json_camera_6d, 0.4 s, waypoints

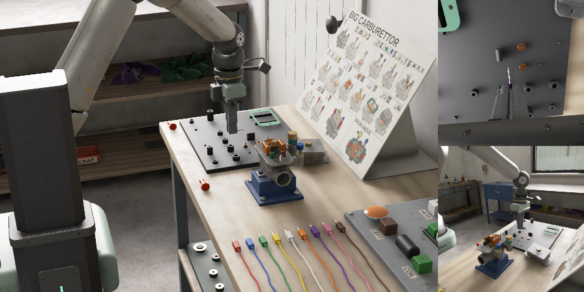R 31 -44 1772, 5 92 38, 26 35 -90, 4. Camera 1649, -3 -90 -44
{"arm": {"position": [0.031, -0.044, 1.772], "rotation": [0.964, -0.146, 0.222, 0.260, 0.352, -0.899], "gripper": 0.004}}

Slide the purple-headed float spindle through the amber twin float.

{"arm": {"position": [0.043, -0.037, 1.659], "rotation": [0.964, -0.145, 0.222, 0.207, -0.109, -0.972], "gripper": 0.005}}
